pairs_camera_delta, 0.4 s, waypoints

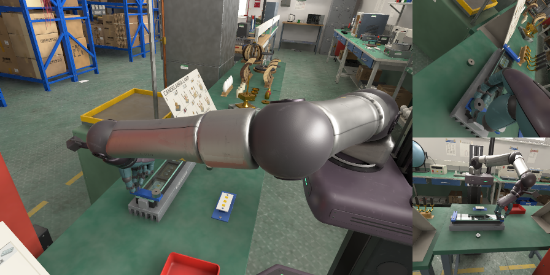R -199 131 686, -3 88 47, 16 -46 87, 17, tips 15 30 124, 23 61 125, 6 62 124, -10 43 56, -22 42 51. Base. Camera 1376, 4 -87 -49

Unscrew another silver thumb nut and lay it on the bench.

position x=+1 y=+0 z=-1 rotation rx=+2.8 ry=-40.6 rz=-22.5 grip=-14 thumb thumb_x=+0 thumb_y=+16 thumb_z=-5 index index_x=-1 index_y=-9 index_z=-3 middle middle_x=+0 middle_y=-6 middle_z=-3 ring ring_x=+0 ring_y=-1 ring_z=+0 little little_x=+0 little_y=+0 little_z=+0 | base forward=+0 left=+0 turn_left=+0.0
